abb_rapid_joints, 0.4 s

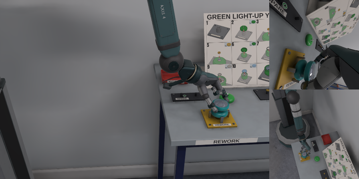R joints 5 97 70 -42 -57, 675 -72 64, 41 -54 -73, 80 60 1, 40, tips 16 9 124, 15 83 125, 6 45 62. Torso joints 938. Camera 263 -808 627, 14 83 -53, 98 -17 -2
MoveAbsJ [4.9,96.8,70.5,-41.7,-56.8], vmax, fine, tool0;
g_MoveTo 40.1;
Set_thumb [16.0,8.6,124.5];
Set_index [14.8,82.6,125.4];
Set_middle [6.4,44.8,62.4];
Set_torso [938.0];

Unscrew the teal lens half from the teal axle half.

MoveAbsJ [6.9,92.7,66.2,-18.3,-21.9], vmax, fine, tool0;
g_MoveTo 43.7;
Set_thumb [15.6,5.7,124.5];
Set_index [14.9,87.7,125.4];
Set_middle [6.4,43.7,73.3];
